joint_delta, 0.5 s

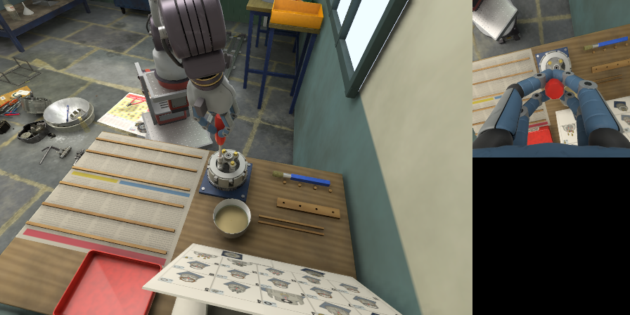R joints 7 29 82 11 81 -53, 846 -21 257, -18 22 -96, 73 68 1, 0, tips 19 -2 145, 18 7 146, -18 13 148, -18 -5 145. Torso joints 391. Camera 1223 -175 626, -56 31 -77, 43 90 5

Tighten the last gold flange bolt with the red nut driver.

R521480538556461656501t499528480i500459466m500452463r500540468
